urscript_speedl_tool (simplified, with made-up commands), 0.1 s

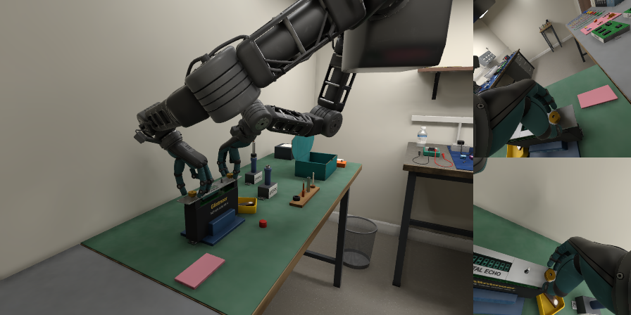R -25 278 890, 0 100 0, -66 0 75, 33, tips 15 23 125, 24 70 126, 6 71 125, -10 40 66. L -123 279 731, 0 100 0, -97 0 25, 33, tips 15 -22 125, 24 -71 125, 6 -71 125, -10 -40 65. Base. Camera 432, 0 24 97, 100 1 0

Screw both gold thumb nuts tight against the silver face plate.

right: speedl(in_tool([0.000, 0.000, 0.000, 0.00, 0.00, -1.05]), a=5)
right: rq_move(167)
right: set_thumb([0.000, 0.000, 0.000])
right: set_index([0.000, 0.000, 0.000])
right: set_middle([0.000, 0.000, 0.000])
right: set_ring([0.000, 0.000, 0.000])
left: speedl(in_tool([0.000, 0.000, 0.000, 0.00, 0.00, -0.96]), a=5)
left: rq_move(166)
left: set_thumb([0.000, 0.000, 0.000])
left: set_index([0.000, 0.000, 0.000])
left: set_middle([0.000, 0.000, 0.000])
left: set_ring([0.000, 0.000, 0.000])
set_base([0.000, 0.000, 0.00])
